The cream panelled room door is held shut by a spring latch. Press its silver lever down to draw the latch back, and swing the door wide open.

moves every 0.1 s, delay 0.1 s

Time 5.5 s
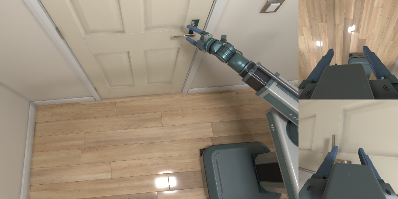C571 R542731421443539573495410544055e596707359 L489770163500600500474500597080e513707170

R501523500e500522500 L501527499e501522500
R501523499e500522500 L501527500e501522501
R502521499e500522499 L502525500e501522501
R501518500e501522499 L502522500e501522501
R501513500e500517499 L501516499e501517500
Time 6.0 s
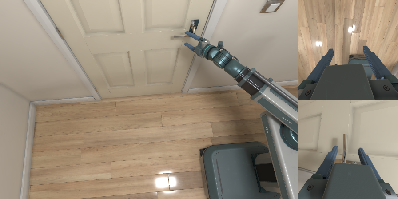C571 R542743421443537573496410543055e596719359 L489782163500600500474500597080e513719170

R501507500e500509499 L501508500e500509500
hold
L501498500
hold
hold
hold
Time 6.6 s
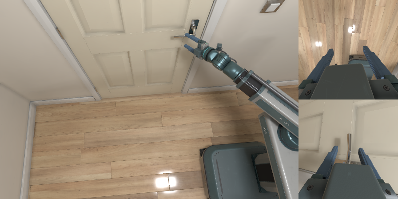C571 R542745421443537573496410543055e596722359 L489785163500600500474500597080e513722170

R498500504499500500500
R493502510498500500500
R488505516497501499500
R485507520496501499500
R485508520495501499500
R488508517495501499479
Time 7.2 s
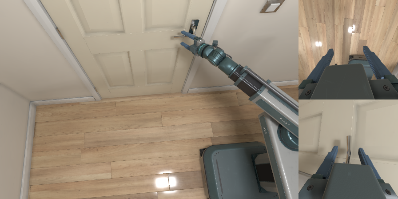C571 R536748428444542572496412548055e588722368 L489785163500600500474500597080e513722170

R492506511496501499500
R496503506497501500500
R499501503
hold
hold
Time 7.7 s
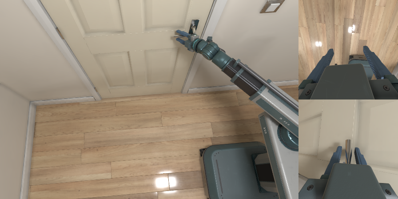C571 R533751433446546570496415553034e585722373 L489785163500600500474500597080e513722170

R501498499500500500466
hold
hold
hold
hold
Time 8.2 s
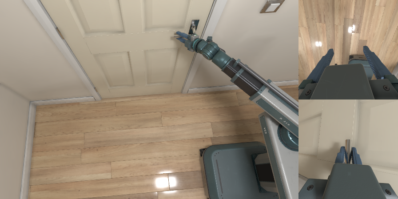C571 R533751433446546570495415552017e585722372 L489784163500600500474500597080e513722170

hold
R502502501500500497500
R502506501501500493500
R503510501502501488500
R505512501503501484500
R506513501502501483500
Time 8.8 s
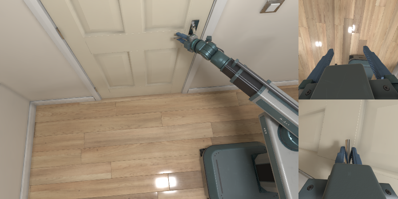C571 R533754433452552571482415550017e581722372 L489784163500600500474500597080e513722170

R507513501501501482500
R508513501501502482500
R509512501500502482500
R510512501499502482500
R511512500498502483500
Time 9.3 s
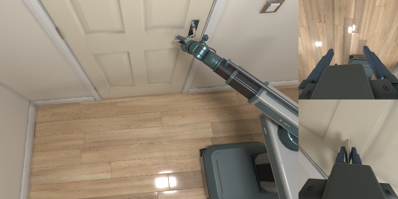C571 R537761433473563573455425548016e572722372 L489784163500600500474500597080e513722170

R510510499497502487500
R508507495497502492500
R506504485498503497500
R504502472498504500500
R502501457498506502500
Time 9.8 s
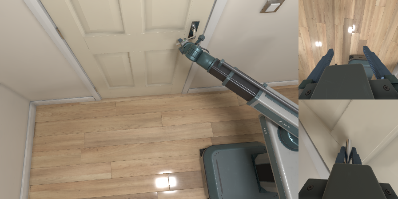C571 R539764429488568572443436551016e567722368 L489784163500600500474500597080e513722170

R500501449498507503500
R496500445499508505500
R493498446500508508500
R489495448501508511500
R486493449502509514500
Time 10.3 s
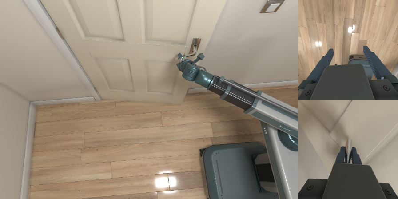C571 R536764402492567574454432557016e563722343 L489785163500600500474500597080e513722170

R483491451503509516500
R481489453504509518500
R481487456504508519500
R480487459504508519500
R480487460503508519500
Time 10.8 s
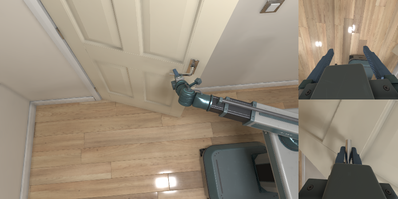C571 R526759376486559580482419556017e558722319 L489785163500600500474500597080e513722170

R479487459503508520500
R477487457503508520500
R475487455503509519500
R473489453502509516500
R471491453501508514500
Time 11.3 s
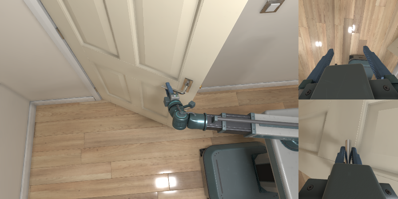C571 R514752354483549586516416551017e548722298 L489784163500600500474500597080e513722170

R470494453501507510500
R469496455500507507500
R467498456500508505500
R466498457500508505500
R464498458500508505500
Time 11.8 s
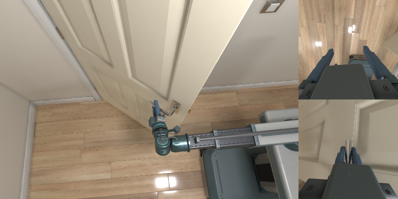C571 R498751330490546588532418547017e526722277 L489784163500600500474500597080e513722170

R463499459500508504500
R462499461500508504500
R461499462500508504500
R460498464500508504500
R460498467501508504500
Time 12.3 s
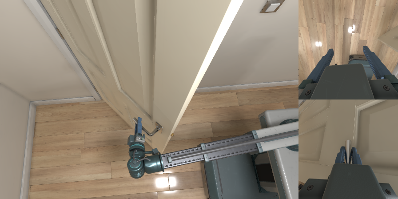C571 R478751310502547588541419542017e498722259 L489784163500600500474500597080e513722170

R465498472501507504500
R472498479501506503500
R482498486501504502500
R490497492501503502531
R497497497
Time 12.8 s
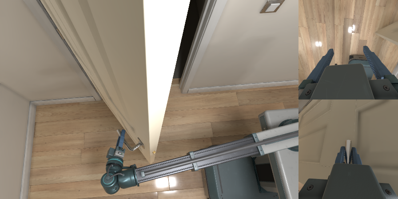C571 R462751298509547588547420538017e480722250 L489785163500600500474500597080e513722170

R501497499
hold
hold
hold
hold
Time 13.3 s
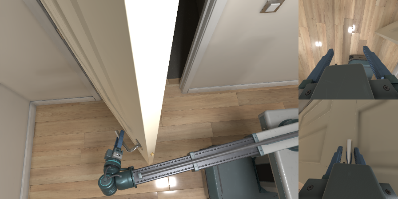C571 R462751297509546588548420537045e480722250 L489785163500600500474500597080e513722170

hold
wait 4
R500498501
hold
hold
hold
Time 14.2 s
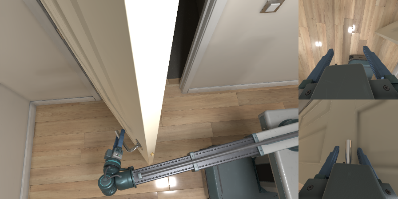C571 R462751298509546588549421536048e480722250 L489785163500600500474500597080e513722170

R502496493501498500500
R505495484502496500500
R509492469503494500500
R512489458504492500500
R517487451505489499500
R522485452506488497500
